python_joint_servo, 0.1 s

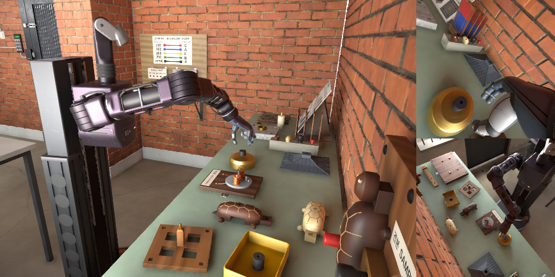R joints 108 1 -111 88 -109 62 -95, 531 129 114, 0 0 -100, 98 19 0, 40, tips 12 13 104, 20 66 105, 5 65 105, -8 33 56, -18 33 50. Torso joints 593. Base. Camera 572 -950 506, -15 93 -33, 99 17 1
arm.servo_j([1.887, 0.022, -1.945, 1.535, -1.910, 1.085, -1.660])
arm.gripper.move(0.040)
arm.move_thumb(0.012, 0.013, 0.104)
arm.move_index(0.020, 0.066, 0.105)
arm.move_middle(0.005, 0.065, 0.105)
arm.move_ring(-0.008, 0.033, 0.056)
arm.move_little(-0.018, 0.033, 0.050)
torso.move(0.593)
base.move(0.000, 0.000, 0.000)

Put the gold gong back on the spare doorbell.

arm.servo_j([1.822, -0.051, -1.911, 1.434, -1.930, 1.075, -1.735])
arm.move_thumb(0.013, 0.013, 0.104)
torso.move(0.594)
